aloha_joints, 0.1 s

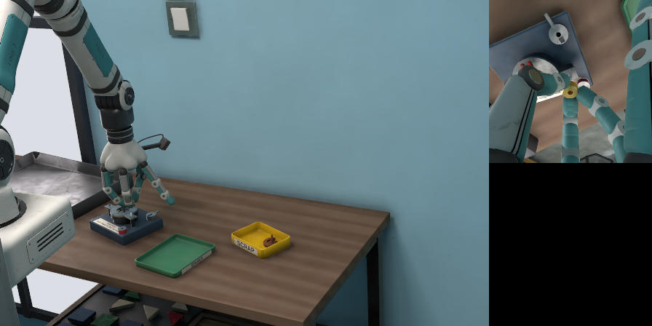R joints -2 34 113 0 33 -168, 542 21 95, 0 0 -100, -99 17 0, 13, tips 0 -15 146, 95 -31 143, 8 11 146, -8 11 146, -90 -29 145. Torso joints 731. Camera -876 -909 852, 84 38 -38, 38 -92 -8
[-0.042, 0.600, 1.973, -0.005, 0.570, -2.925, 0.08, 0.000, -0.015, 0.146, 0.095, -0.031, 0.143, 0.008, 0.011, 0.146, -0.008, 0.011, 0.146, -0.090, -0.029, 0.145, 0.731]

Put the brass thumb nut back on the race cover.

[-0.043, 0.625, 1.970, -0.005, 0.549, -2.923, 0.00, 0.000, -0.005, 0.140, 0.099, -0.032, 0.139, 0.003, 0.004, 0.142, -0.004, 0.004, 0.141, -0.090, -0.029, 0.145, 0.731]
